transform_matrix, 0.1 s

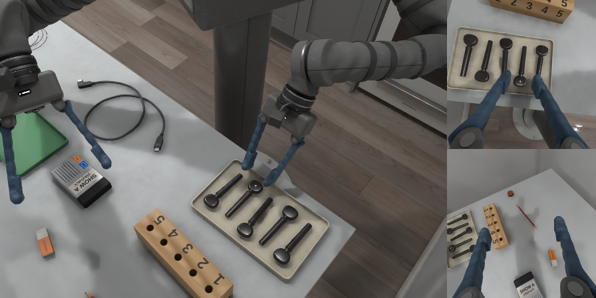R 343 -507 246, 75 1 -66, 3 -100 2, 124. L 378 -155 75, 18 -49 -85, -93 -36 1, 42. Camera 760 -433 795, -52 26 -81, 44 90 1
right matrix: 0.662 0.033 0.749 0.343 0.040 -0.999 0.008 -0.507 0.749 0.024 -0.662 0.246; gripper: 0.124
left matrix: 0.311 -0.933 0.181 0.378 -0.793 -0.360 -0.491 -0.155 0.523 0.009 -0.852 0.075; gripper: 0.042

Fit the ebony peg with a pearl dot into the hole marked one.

right matrix: 0.660 0.034 0.750 0.343 0.040 -0.999 0.010 -0.507 0.750 0.023 -0.661 0.246
left matrix: 0.316 -0.929 0.191 0.378 -0.798 -0.369 -0.477 -0.156 0.514 -0.002 -0.858 0.062
